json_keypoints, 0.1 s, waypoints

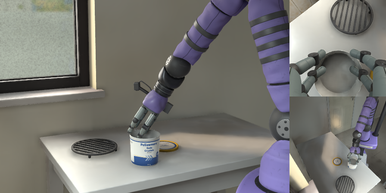R 530 -53 109, 49 8 -86, 17 -99 0, 45, tips 19 -30 147, 18 31 147, -18 32 147, -18 -32 147. Camera -22 1054 501, 42 -88 -22, -90 -43 1
{"arm": {"points": [470.9, -63.2, 212.5, 524.8, -21.3, 108.7, 535.9, -84.9, 108.8], "thumb": [18.7, -29.7, 147.2], "index": [18.4, 30.8, 146.8], "middle": [-18.4, 31.6, 147.2], "ring": [-18.4, -32.3, 147.0]}}

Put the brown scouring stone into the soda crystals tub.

{"arm": {"points": [470.4, -64.6, 237.0, 521.6, -9.0, 133.3, 538.1, -98.6, 133.4], "thumb": [18.7, -45.7, 147.2], "index": [18.4, 45.9, 146.9], "middle": [-18.4, 50.6, 146.2], "ring": [-18.4, -51.3, 145.4]}}
